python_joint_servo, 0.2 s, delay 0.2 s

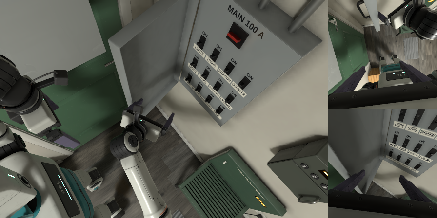R joints 109 20 -77 96 -109 76 53, 571 37 1240, 68 34 -64, 45 -89 0, 128. L joints 165 19 -112 75 -24 115 -123, 286 107 1388, 0 0 -100, 0 -100 0, 128. Torso joints 392. Camera 396 -178 1906, 28 27 -92, 79 -61 6
right.servo_j([1.898, 0.357, -1.350, 1.680, -1.909, 1.318, 0.924])
right.gripper.move(0.128)
left.servo_j([2.873, 0.333, -1.949, 1.306, -0.414, 2.011, -2.139])
left.gripper.move(0.128)
torso.move(0.392)

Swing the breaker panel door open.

right.servo_j([1.903, 0.299, -1.352, 1.651, -1.917, 1.320, 0.941])
